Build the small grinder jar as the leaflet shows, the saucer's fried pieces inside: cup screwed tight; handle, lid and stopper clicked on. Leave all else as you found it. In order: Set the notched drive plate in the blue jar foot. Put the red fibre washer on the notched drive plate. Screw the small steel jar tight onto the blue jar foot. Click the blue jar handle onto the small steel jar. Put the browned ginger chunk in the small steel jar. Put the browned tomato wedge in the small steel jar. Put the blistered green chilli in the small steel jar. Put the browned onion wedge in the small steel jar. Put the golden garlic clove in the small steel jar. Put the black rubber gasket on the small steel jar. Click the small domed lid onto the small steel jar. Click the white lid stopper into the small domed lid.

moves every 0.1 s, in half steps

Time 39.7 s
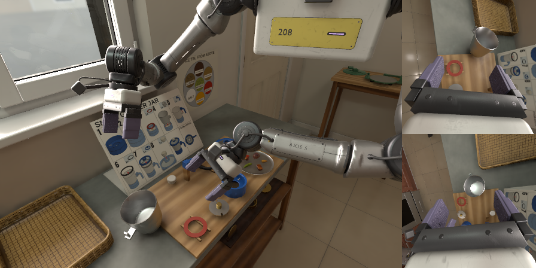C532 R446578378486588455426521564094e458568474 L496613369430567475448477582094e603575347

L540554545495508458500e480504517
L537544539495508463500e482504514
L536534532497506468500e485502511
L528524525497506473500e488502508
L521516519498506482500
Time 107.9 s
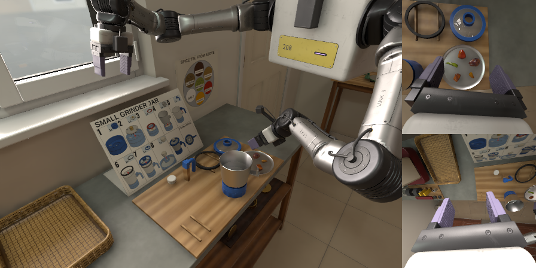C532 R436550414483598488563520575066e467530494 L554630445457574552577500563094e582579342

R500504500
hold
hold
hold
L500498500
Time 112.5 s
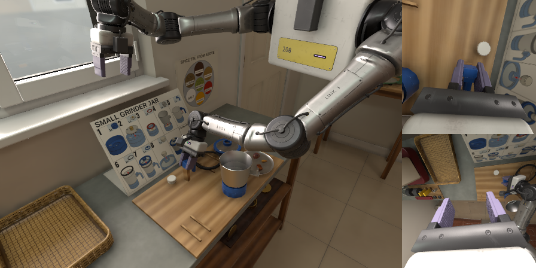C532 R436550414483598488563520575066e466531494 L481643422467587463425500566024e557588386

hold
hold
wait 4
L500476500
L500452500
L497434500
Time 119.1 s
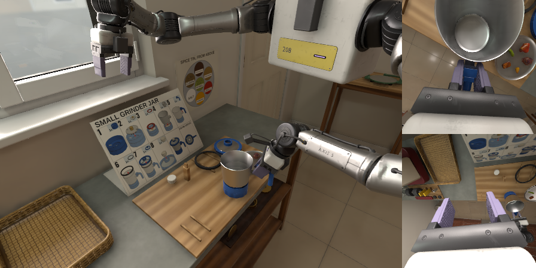C532 R437549414483598488563520575066e466531494 L544632401457589516536501593023e607575326

L500508500
L503506500499500499527
L500504500
hold
hold
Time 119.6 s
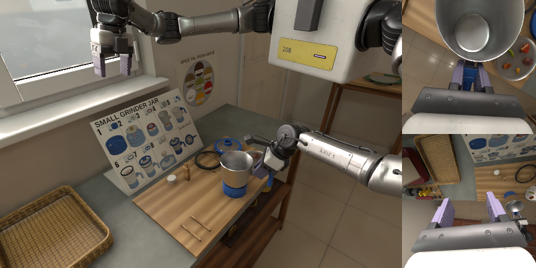C532 R437550414483598488563520575066e466531494 L544633401456588517536500593022e608575326

hold
hold
hold
hold
hold
hold
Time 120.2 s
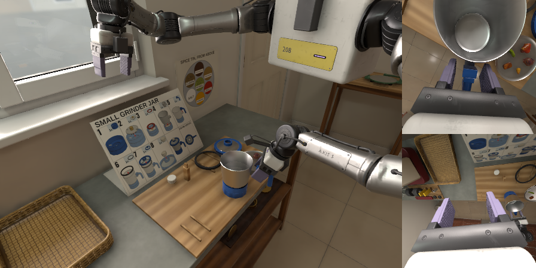C532 R436550414483598488563520575066e466531494 L544633401457589516536501593050e607575327

L500472500
L501444501
L501424501500502500500
L502420507499504499495
L507430525495514493500e459478498
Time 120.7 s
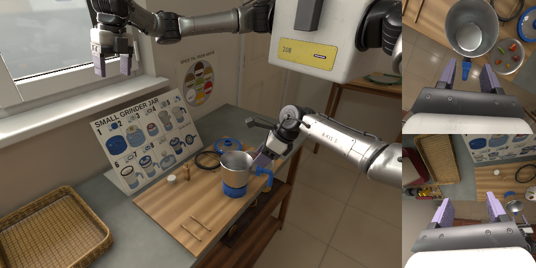C532 R437550414483598488563520575066e466531494 L545617402458589516539501592050e604569324

L512452549491526489500
L518494570488536486500
L521534581486542482500
L524554587483546480500
L524560584483546480500
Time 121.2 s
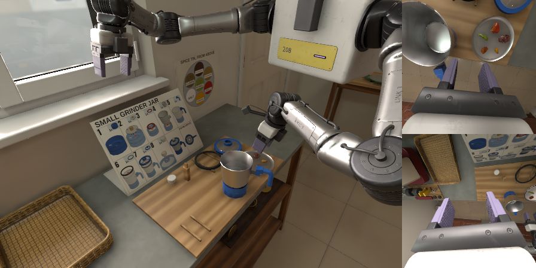C532 R436550414483598488563520575066e466531494 L550621422478596516570504572045e583572334

L522564574486542482500
L519570563488536484500
L514574545491526489500e473534554
L508572526495518493500e493532537
L506564511497510494500e504524522
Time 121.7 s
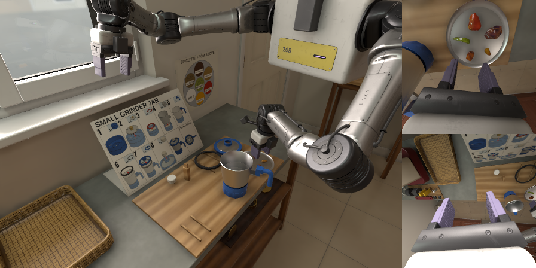C532 R437550414483598488563520575066e466531494 L554640435493599511586500551045e571581350

L502550504
L499528501500502500500
hold
hold
hold
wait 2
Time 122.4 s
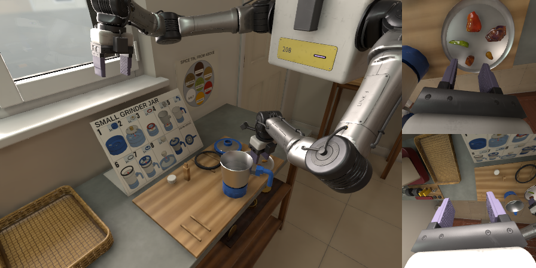C532 R436550414483598488563520575066e466531494 L554645435494599511587500549045e572583352

L503516503500488500495
L507532504500478500500
L509542505500476500500
L507542504500476500495
L503540503500484500500
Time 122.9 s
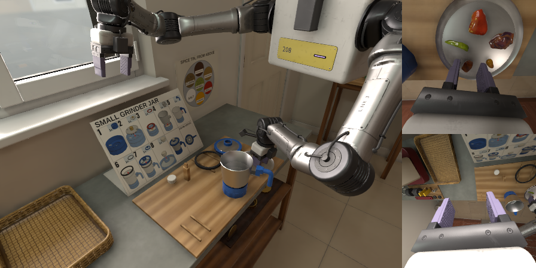C532 R436550414483598488563520575066e466531494 L555653436492599509577500564034e577589354

L501532501500492500500
L500518500
hold
L500506500500500500495
hold
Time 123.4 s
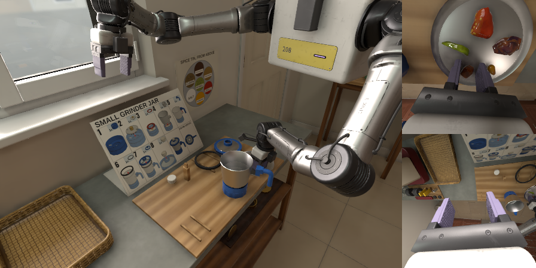C532 R436550414483598488563520575066e466531494 L555657437492599509575500566030e578591356

L500506500500500500495
hold
L501506501500500500495
hold
L501506501501502501495
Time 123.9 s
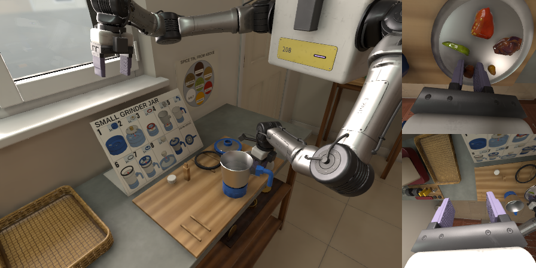C532 R436550414483598488563520575066e466531494 L555657437492599509575500566022e578591356

hold
L501506499500500500495
hold
L501506499500500500495
hold
L500506500500500500504
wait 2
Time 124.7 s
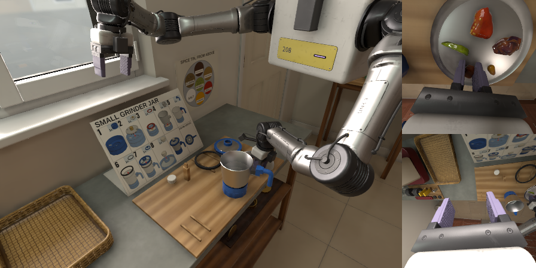C532 R436550414483598488563520575066e466531494 L555657437492599509575500566018e578591356

L501476499
L501448499
L494424495501498501500e489478482
L488414492501496501500e486474479
L481412483501490501500e485468475
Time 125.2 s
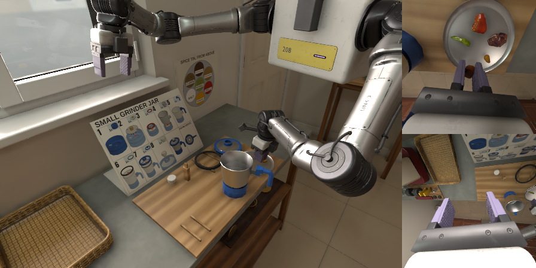C532 R437550414483598488563520575066e466531494 L554643436491599510574500567018e576586352

L470414473501486501500e486464471
L460418461502480504500
L451424453502474504500
L444428449503472506500
L442430448503472506500
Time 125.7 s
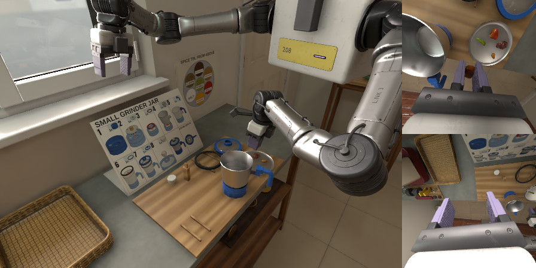C532 R436550414483598488563520575066e466531494 L543621425486599510559501581018e574575343

L443430446503470506500
L443434446503470506500
L442454445503470506500
L444482449503472506500e517488481
L461524465502480504500e522512493
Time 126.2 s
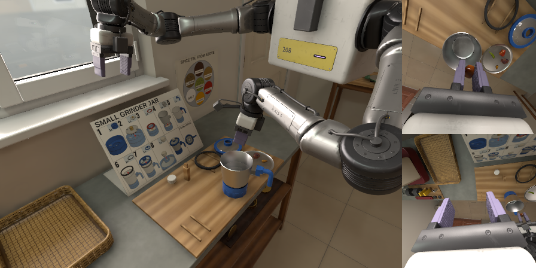C532 R436549414483598488563520575066e466531494 L528607410479597508535500594018e576567335

L484558485501488501500
L496566496
L500552500500498503500
L500528500
hold
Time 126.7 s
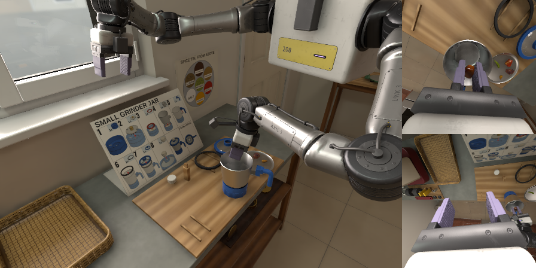C532 R437550414483598488563520575066e466531494 L525620408477597507529500596018e580572336

L500502500
hold
L501504501
L501524501
L500546500
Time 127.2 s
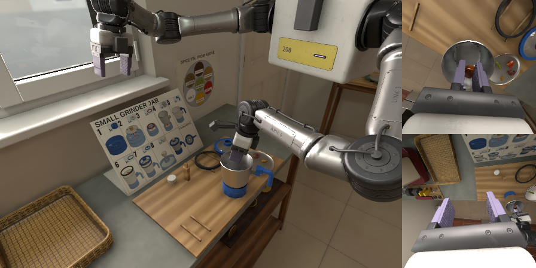C532 R436550414483598488563520575066e466531494 L525624409477597507529500596018e580573337

L500554500
L500552500
L501546499
L501538499500500500516
L500524500
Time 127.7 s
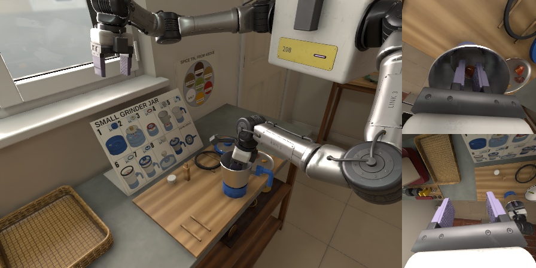C532 R436550414483598488563520575066e466531494 L526636408477597507529500596018e583578339

hold
hold
hold
hold
hold
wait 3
